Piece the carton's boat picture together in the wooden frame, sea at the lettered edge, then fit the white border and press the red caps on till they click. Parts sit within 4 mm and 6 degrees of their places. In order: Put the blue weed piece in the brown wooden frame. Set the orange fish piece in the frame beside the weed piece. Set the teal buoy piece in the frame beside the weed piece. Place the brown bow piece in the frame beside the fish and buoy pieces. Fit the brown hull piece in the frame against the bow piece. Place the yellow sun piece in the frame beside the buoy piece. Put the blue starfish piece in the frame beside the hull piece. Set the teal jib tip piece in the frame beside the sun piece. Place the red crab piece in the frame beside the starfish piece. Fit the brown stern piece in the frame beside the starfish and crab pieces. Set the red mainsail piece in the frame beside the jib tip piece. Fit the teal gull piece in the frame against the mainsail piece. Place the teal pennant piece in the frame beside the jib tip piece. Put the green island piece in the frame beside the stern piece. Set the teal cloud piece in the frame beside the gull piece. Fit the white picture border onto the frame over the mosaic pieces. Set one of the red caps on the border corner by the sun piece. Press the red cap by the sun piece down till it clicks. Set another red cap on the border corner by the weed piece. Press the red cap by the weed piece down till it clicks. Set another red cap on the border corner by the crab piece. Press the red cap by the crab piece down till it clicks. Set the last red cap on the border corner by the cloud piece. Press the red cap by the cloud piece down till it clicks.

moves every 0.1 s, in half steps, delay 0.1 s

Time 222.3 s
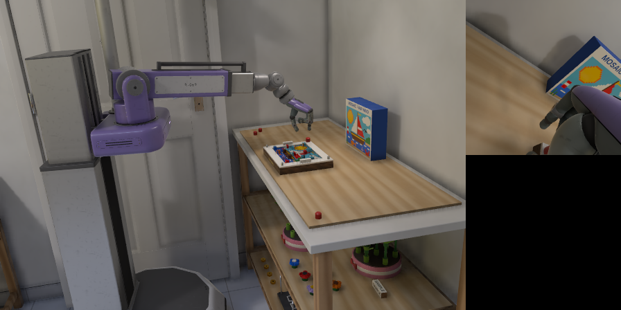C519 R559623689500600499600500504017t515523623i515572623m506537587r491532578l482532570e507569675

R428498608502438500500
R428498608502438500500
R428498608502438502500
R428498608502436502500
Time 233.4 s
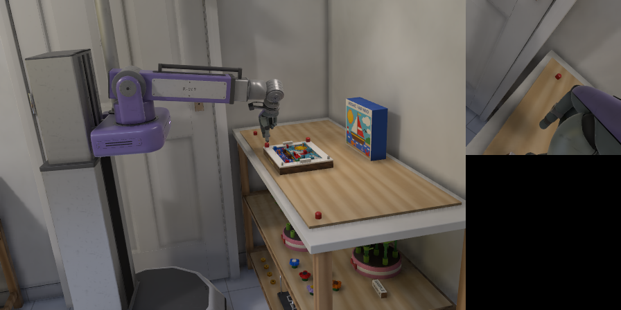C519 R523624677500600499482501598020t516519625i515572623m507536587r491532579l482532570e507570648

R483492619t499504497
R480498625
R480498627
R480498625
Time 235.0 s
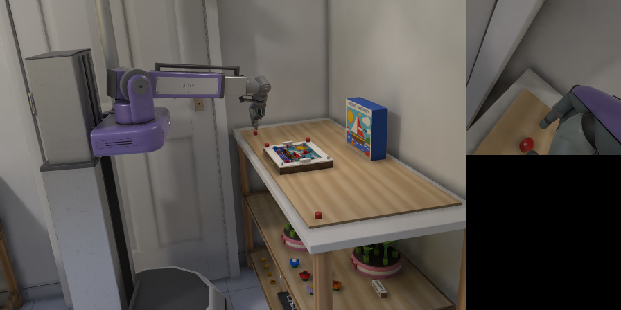C519 R515632737500600500482500598016t515523622i515571623m507536587r491532579l482532570e504577696

R499534494i500493499
R498524496t499504500
R500512498t500504500i500499500
Rt500504500i500501500
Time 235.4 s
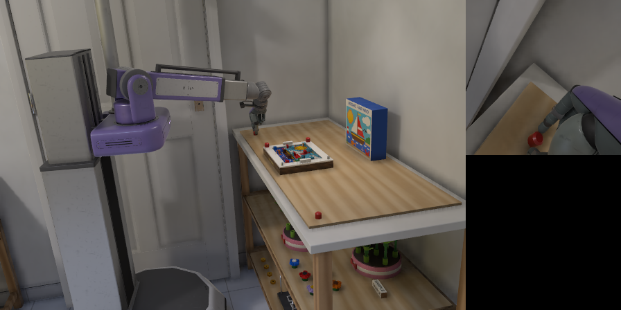C519 R515637737500600500482500598008t515527622i515565622m507536587r491532579l482532570e504581696

Rt500504500i500501500
R498500498t500505500
Rt500505500
Rt500505500
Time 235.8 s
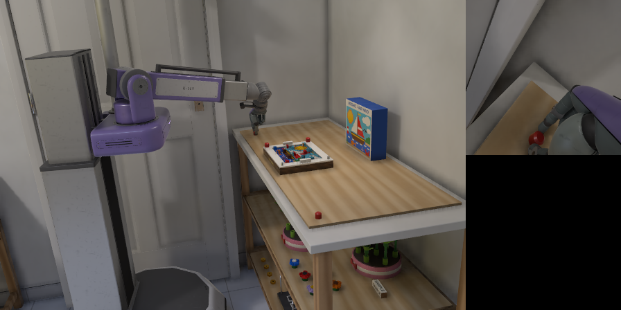C519 R515638737500600500482500598003t515532622i515565622m507536587r491532579l482532570e504582696

R500498498t500504500
Rt500500499i500504500
Rt500504498i500498500m500499498r501499497l501500498
Rt500504498m500498496r501499496l501499496
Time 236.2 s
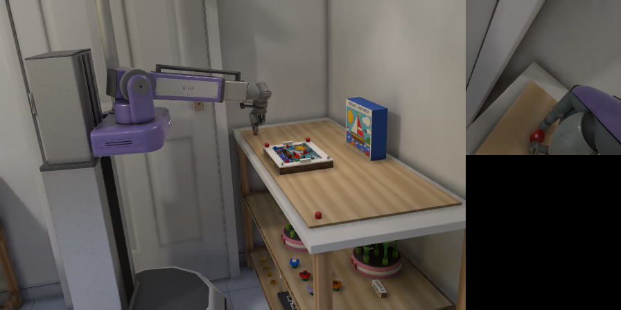C519 R515638737500600500482500598002t515535622i515568622m507536587r491532579l482532570e504582696

Rm500498496r500499496
Rt501504499m500498496r500499496l501499496
Ri501496499m500498496r500499496l501500496
R498490498m500499496r500499496l501500496
R498476498t500504499m500499496r500499496
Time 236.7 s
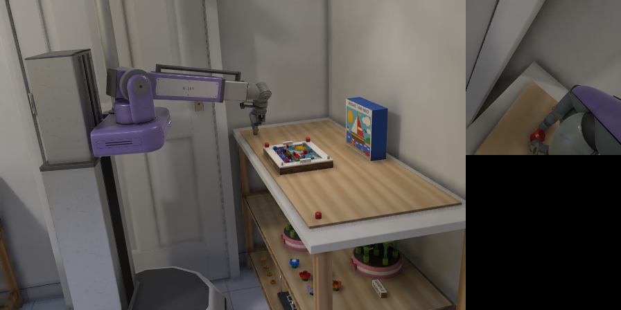C519 R515638737500600500482500598000t515537621i515567623m507533581r492530573l483531564e504582696

R501452486r500499496
R505430466500504500500i500497500m500500497r500500497
R510428433500508500500r500500497
R516446397500512500500
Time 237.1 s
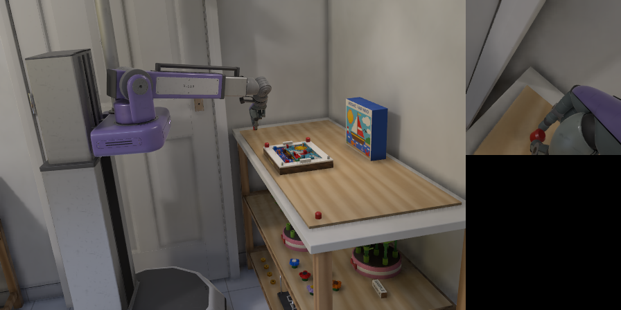C519 R516628733500600500484500599000t515537621i515567623m507533577r492529569l483531561e503572690

R518472375500514500500
R519488363500516500500t501504499i501495499
R519496361500516500500
R521500361498518500500
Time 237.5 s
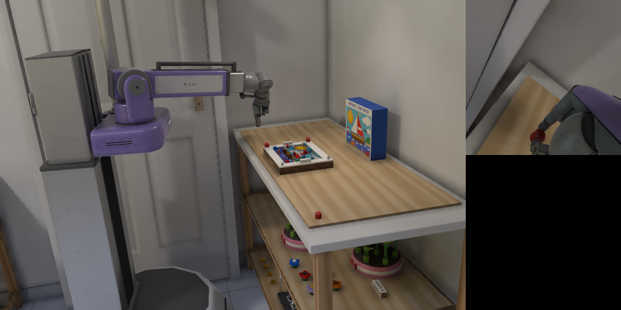C519 R519623712500600500492500600000t515537621i516567623m507533576r492529569l483531561e502569674

R521500359498518500500
R523500360498516500500
R525500360498516500500
R527500362498516500500
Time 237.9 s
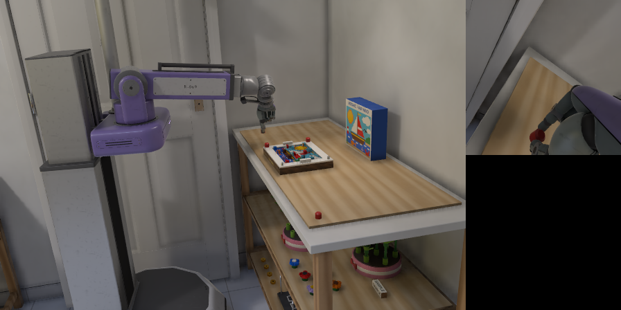C519 R523622682500600501505499600000t515537621i516566623m507533576r492529569l483531561e501569646

R527500360498516500500
R521500359498516500500
R517500359498516500500
R513500359498516500500
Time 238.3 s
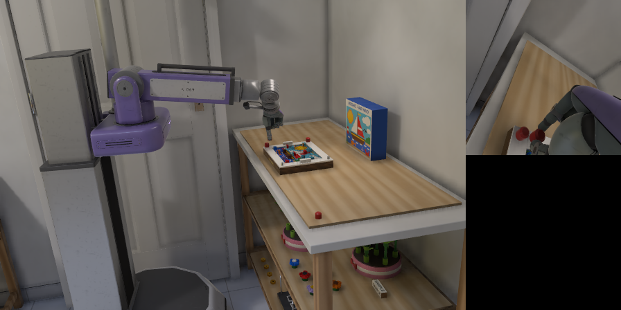C519 R528622658500600501515499599000t515537621i516566623m507533576r492529569l483531561e502569630

R515502361498516500500
R517502359498516500500
R521502365498516500500
R520504373498516500500
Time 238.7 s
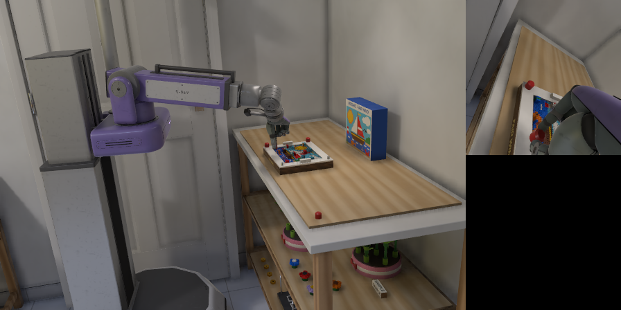C519 R531623628500600501527499596000t515537621i516566623m507533576r492529569l483531561e503569603

R515512399498512502500
R508518434498508502500
R505518468
hold
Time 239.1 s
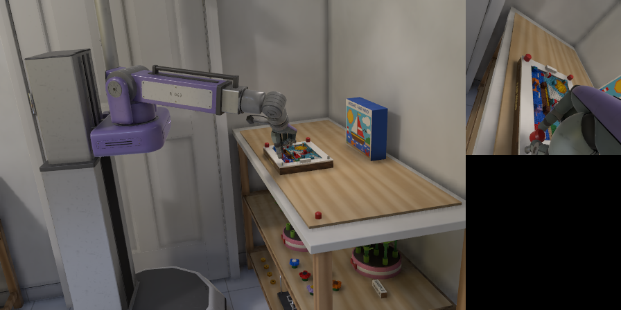C519 R533625612500600501533499594000t515537621i516566623m507533576r492529569l483531561e504571593

R500502496
hold
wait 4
R500500502
hold
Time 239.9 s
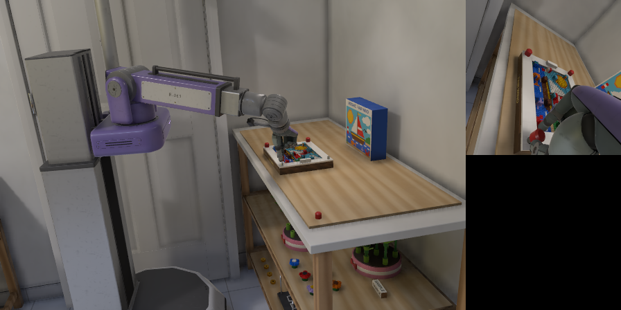C519 R533626610500600500534500594000t515537621i516566623m507533576r492529569l483531561e504572592

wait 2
R498502500500500498500
R500506500t502505498
R500510500
R500510500
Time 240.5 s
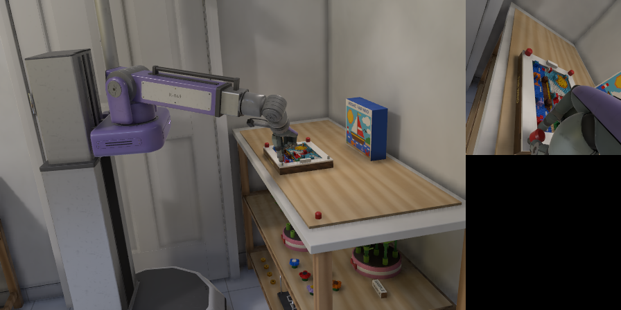C519 R533627610500600500534500594000t516537621i516566623m507533576r492529569l483531561e504572592

R498510500
R498508500
R500506500
hold
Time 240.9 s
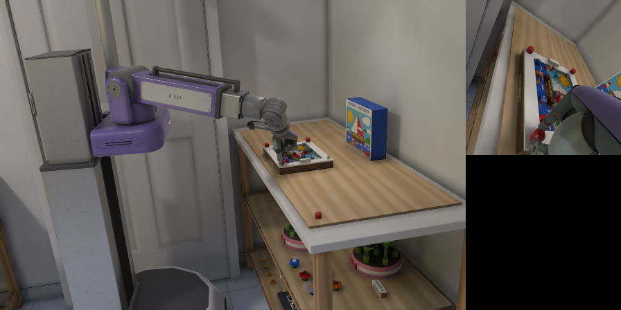C519 R533629610500600500534500594000t517537621i516567623m507533576r492529569l483531561e504575592

hold
R498498500t500504499
hold
hold
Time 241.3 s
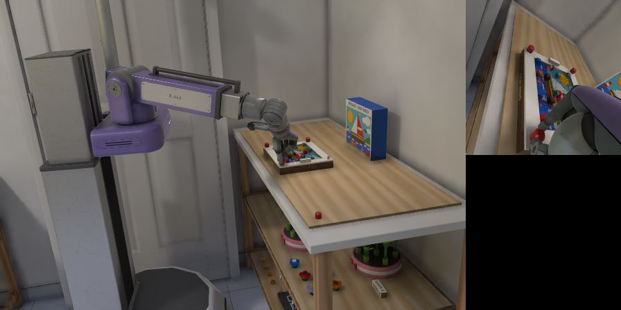C519 R533629610500600500534500594000t516537621i516567623m507533576r492529569l483531561e504575592

Rt500504499i500497500l501500500
Rt500501500i500499500r500500499l501500500
Rt500499500i500500499r500500501l500500501
Ri500501500r500500501l500500501
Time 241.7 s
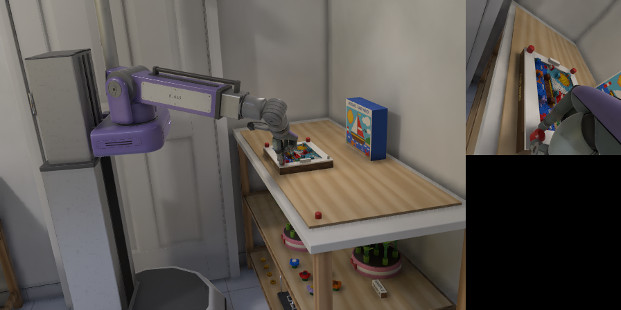C519 R533629610500600500534500594000t516537622i516567623m507533576r492529569l483531561e504575592

Rt500499500r500500499
Rt500499500i500501500r500500499
Rt500497500i500503500
Rt500491500i500506500m500501503r500501503l500500502
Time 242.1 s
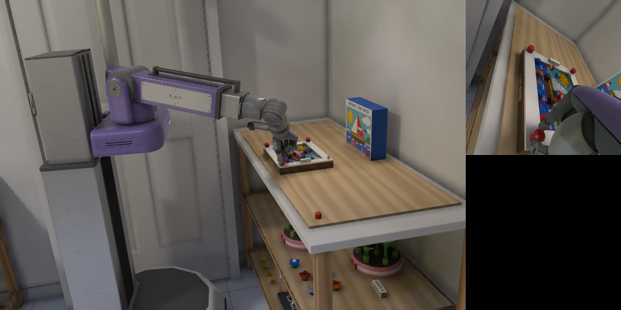C519 R533629610500600500534500594000t516535622i516568623m507533576r492529569l483531561e504575592

Rt500489500m500500506r499501506
Rm500501506r499501506l500500505
Ri499500500m500501505r499501505l500501506
Rr500501503l500501506
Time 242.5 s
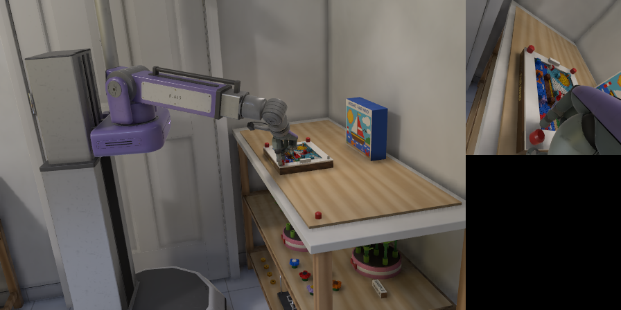C519 R533629610500600500534500594014t515525622i516574623m507534582r491530575l483531565e504575592

Rt500499500i500498500m499501503l500501502
Ri500498500m499501503l500501502
Rm500501502l500501502
Rm500502502
hold
Rm500501501
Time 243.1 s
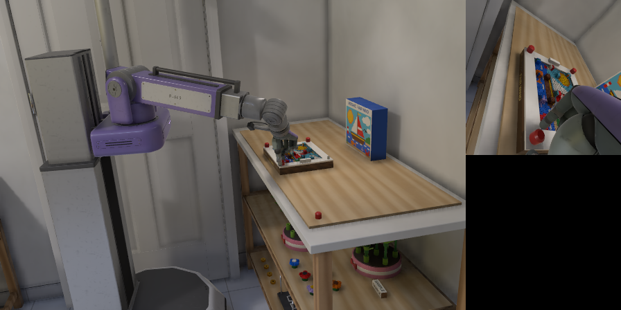C519 R533629610500600500534500594015t515524622i515572623m506537587r491531578l482532570e504575592

Rl500500501
hold
R498492500
R498480500
R502476502
R505480509
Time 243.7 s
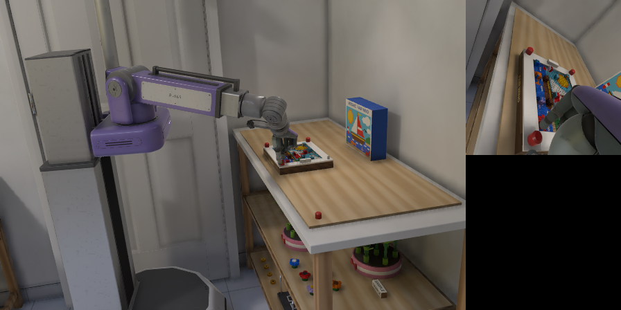C519 R533626611501600500534500594015t515524622i515572623m506537587r491531578l482532570e504572592

R510488523
R515494538
R515502538
R510512521
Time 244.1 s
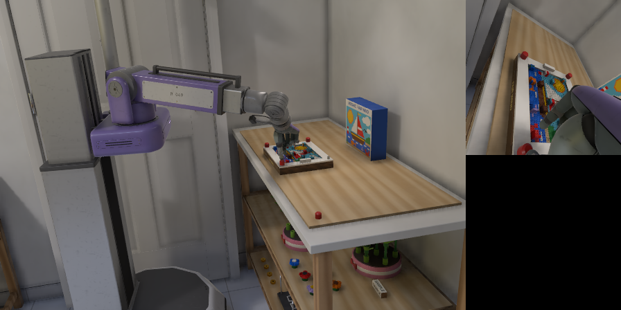C519 R536625616500600500534500594015t515524622i515572623m506537587r491531578l482532570e506571595

R501520506
R500522500
R498524500
R500522500502500500500
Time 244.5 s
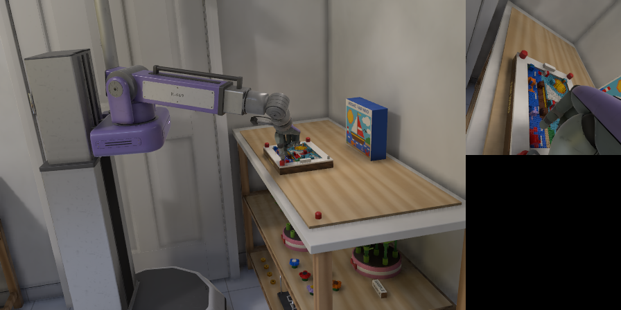C519 R536627617500600499534501594015t515524620i515572623m506537587r491531578l482532570e507573598

R500520500t500499502
Rt501498503
hold
R502518500t501498503
R502506500t501497503
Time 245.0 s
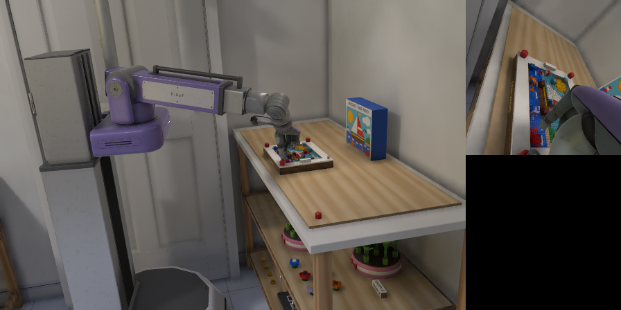C519 R536627617500600498534502594015t514524621i515572623m506537587r491531578l482532570e507573598

R500494496504502498500t501497503
R505482470504514498500t501497503
R508474436502530498500
R513478403502546500500t500501499
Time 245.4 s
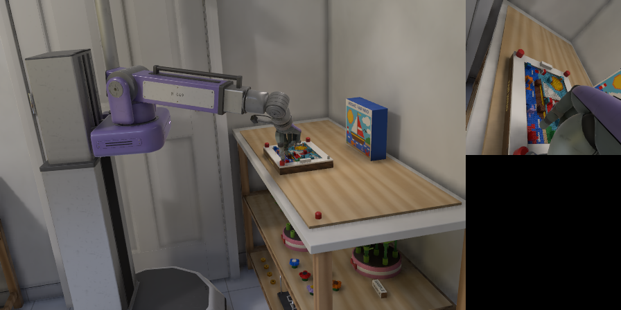C519 R537625614500600500539500592018t516521624i515572623m506537587r491531578l482532570e506571597

R515488383502556500500
R516496373500562500500
R516498371498562500500
R516500371498564500500
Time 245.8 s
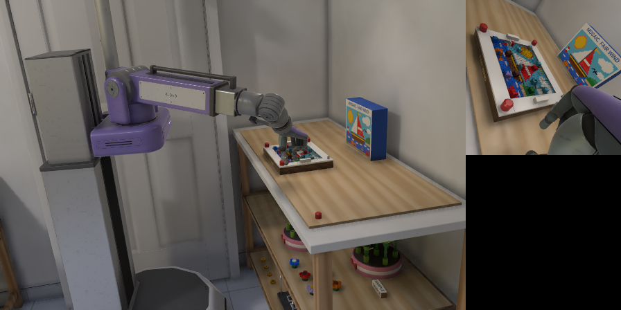C519 R540623588499600501574500567016t516523623i515572623m506537587r491531578l482532570e501569578

R518500369498564500500
R518500371498562498500
R518500371498562498500
R516498371498564500500
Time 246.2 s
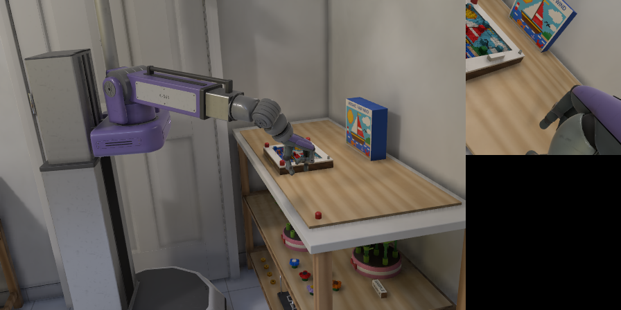C519 R543623566500600501593500535016t516523623i515572623m506537587r491531578l482532570e499569568

R516498369498564500500
R518500371496564500500
R518506373496562500500
R517522387498556500500
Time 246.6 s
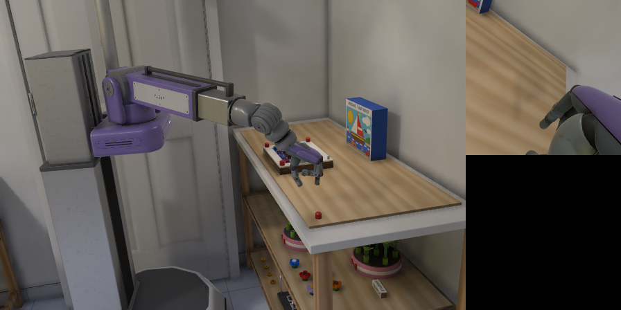C519 R547623538500600501599500488016t516523623i515572623m506537587r491531578l482532570e500570553

R513536407498546500500
R507540442498530500500
R504532474
R501518494
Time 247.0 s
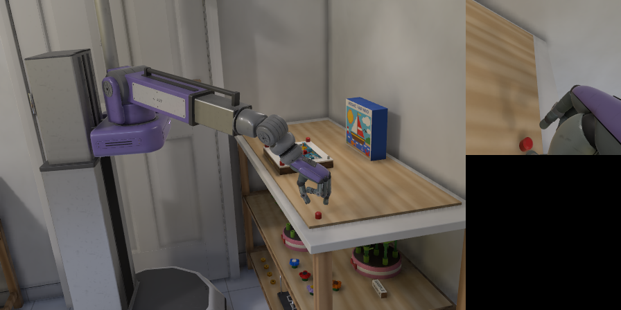C519 R549630524500600501594500466016t516523623i515572623m506537587r491531578l482532570e503576546

R500508500
hold
hold
hold
R500516502t500505499i500498500
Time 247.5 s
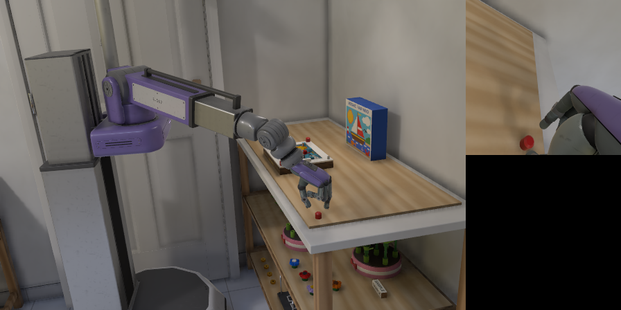C519 R549631524500600500594500466016t516523623i515572623m506537587r491531578l482532570e503577546

R502530504t500507499i500496500
R502532504500502500500
R500524502t499504500i500496500
R500514500t499503500i500495499
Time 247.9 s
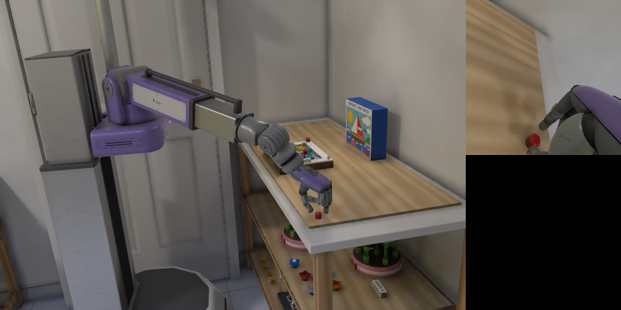C519 R549637525500600500594500466008t516529622i515568623m506537587r491531578l482532570e503582547

Rt499503500
Rt500504500
R498498502t500504500i500501500
Rt500504500i499502501
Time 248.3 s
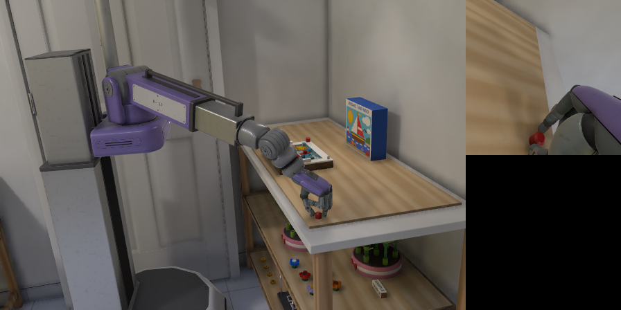C519 R549638525500600500594500466003t515532622i516564622m506537587r491531578l482532570e503583547

Rt500501499i500503500
Rt501504498i501499500m500498496r500499496l501499498
Rt501506498i501495499l501499496
Rm500498496r500499496
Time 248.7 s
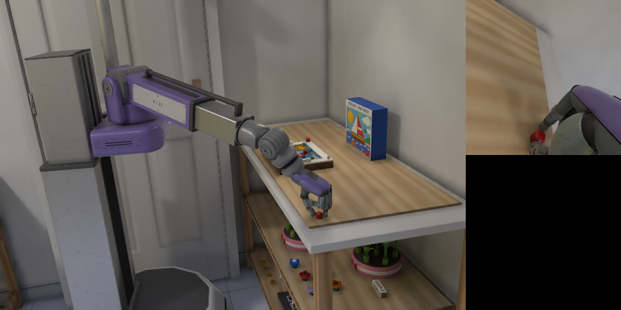C519 R549638525500600500594500466000t515536621i516566623m506535585r491531577l482532569e503583547

Rm500498496r500499496l501499496
Rm500498496r500499496l501500497
Rm500499496r500499496l501500497
Rm500499496r500499496l501500498
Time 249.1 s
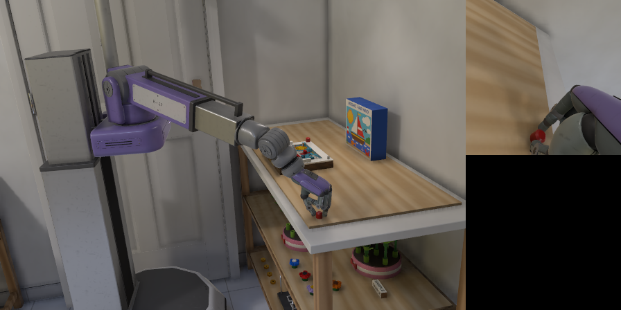C519 R549638525500600500594500466000t515536621i516566622m506533580r492529572l483531564e503583547

R500492500
R500478500m500500497r500500497
R501456510498496500500
R505432529500490500500
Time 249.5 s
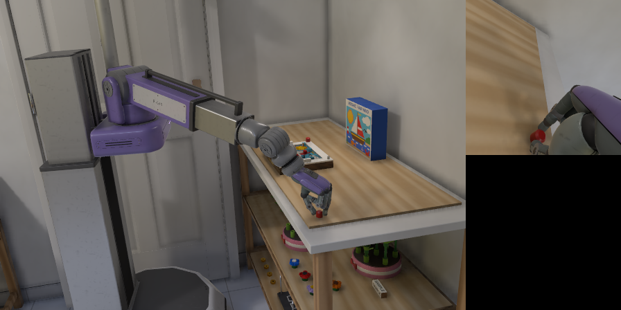C519 R549635525500600500594500466000t515536621i516566622m507533576r492529570l483531562e503579547

R515428560500482500500
R523444593500470500500
R531468617500462500500
R532486628500458500500
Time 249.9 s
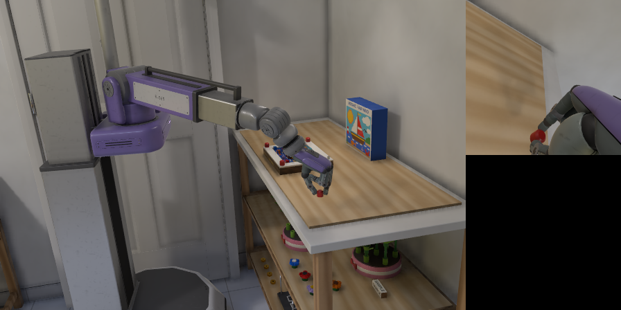C519 R553624538500600499598500480000t515536621i516566622m507533576r492529569l483531561e506570557

R534496630502458500500
R534500632502458500500
R534500630502458500500
R532500630502458498500
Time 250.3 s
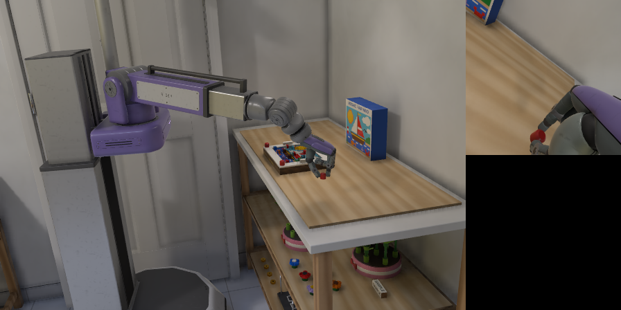C519 R560623563500600499600500508000t515536621i516566622m507533576r492529569l483531561e512569572

R534500630502458498500
R534500632502458500500
R534500630502458500500
R534500632502456500500
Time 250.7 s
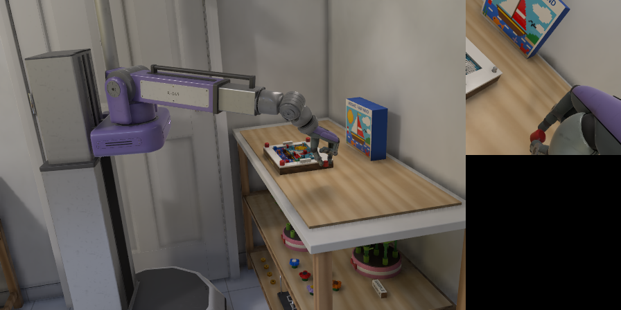C519 R567623589500600499593500536000t515536621i516566622m507533576r492529569l483531561e520569587

R532502626502458500500
R529504615500462498500
R523510593502470498500
R515516558502482500500
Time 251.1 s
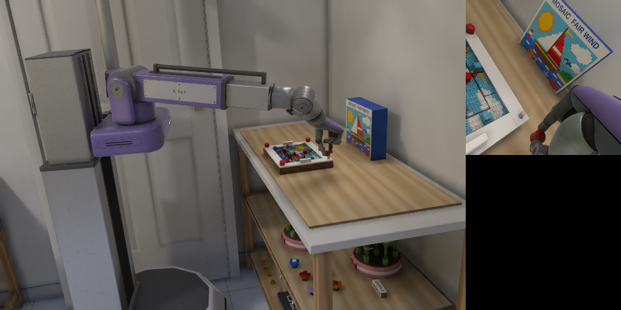C519 R573623610500600499582501557000t515536621i516566622m507533576r492529569l483531561e528570598

R508516527502490500500
hold
hold
R498500500
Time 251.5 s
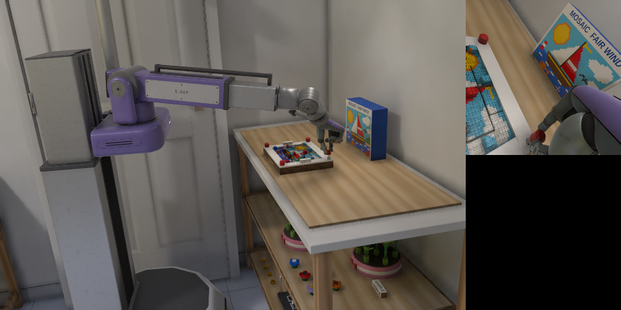C519 R575626618500600500576500565000t515536621i516566622m507533576r492529569l483531561e532572603

hold
hold
R498502500
R496508500
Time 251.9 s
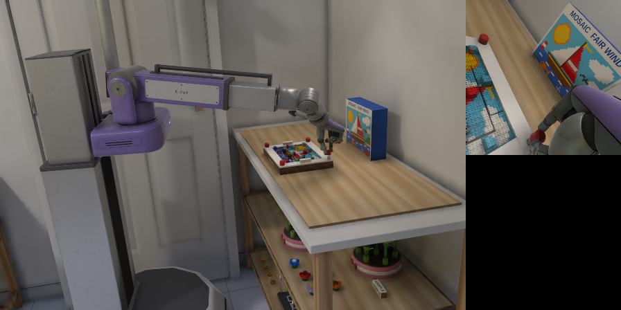C519 R575626618500600500576500565000t515536621i516566622m507533576r492529569l483531561e531573603

R496510502
R498510500
R500508500
R500508498
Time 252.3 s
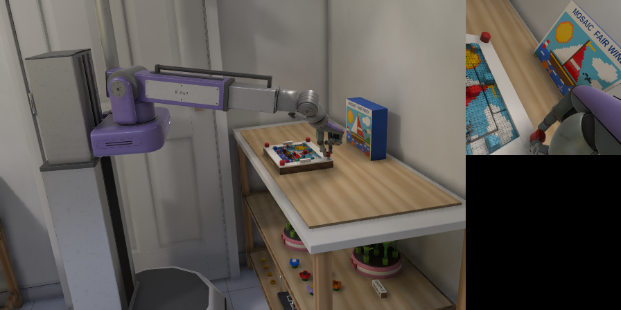C519 R574628618500600500576500565000t515536621i516566622m507533576r492529569l483531561e531574603

hold
hold
R498498500
hold
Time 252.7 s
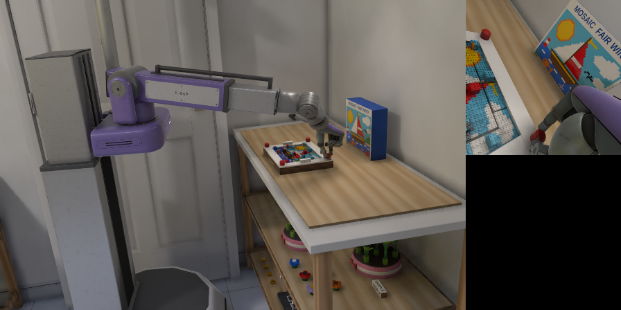C519 R575629618500600500576500565000t515536621i516566622m507533576r492529569l483531561e531575603

hold
Rt500502500i500498500
Rt500501500i500501500r499500500
Rt500499500r499500500
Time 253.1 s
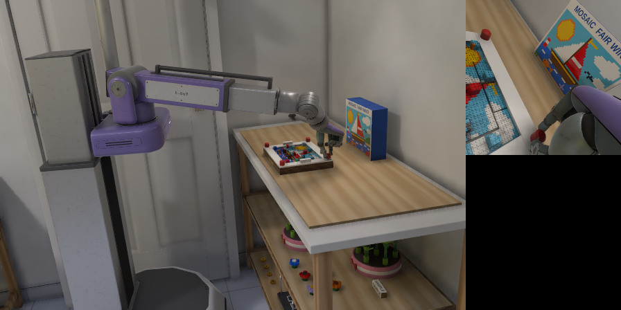C519 R575629618500600500576500565000t515536621i516566623m507533576r492529569l483531561e531575603

Rr501500500
Rt500498500i500501500r500500499
hold
Rt500495500i500505500m500500501r499500500l500500501
